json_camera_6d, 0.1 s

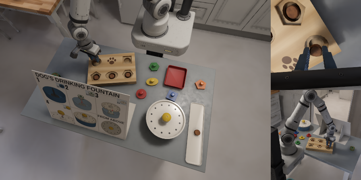R -234 -179 823, 5 36 93, -89 -40 21, 27. Base. Camera 761, -5 -36 -93
{"arm": {"position": [-0.234, -0.179, 0.823], "rotation": [-0.444, 0.843, -0.303, -0.894, -0.397, 0.206], "gripper": 0.027}, "base": [0.000, 0.000, 0.000]}

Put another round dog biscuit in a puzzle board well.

{"arm": {"position": [-0.234, -0.178, 0.825], "rotation": [-0.445, 0.843, -0.303, -0.894, -0.399, 0.205], "gripper": 0.026}, "base": [0.000, 0.000, 0.000]}
